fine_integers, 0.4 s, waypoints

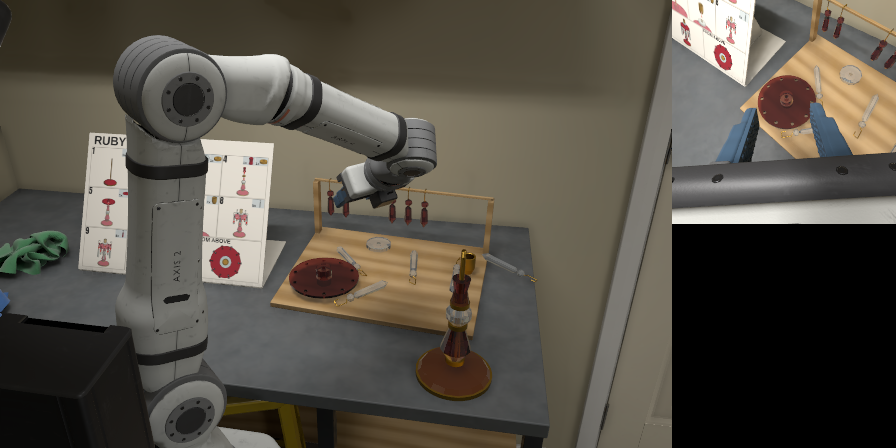R 490 -169 1092, 58 47 -67, 64 -77 1, 48. Camera -516 -348 1607, 85 18 -49, 20 -98 -2
49016,-16925,109163,-24871,-9081,-11146,4808

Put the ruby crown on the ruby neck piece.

53963,-12105,95800,-26523,-7301,-10701,4808
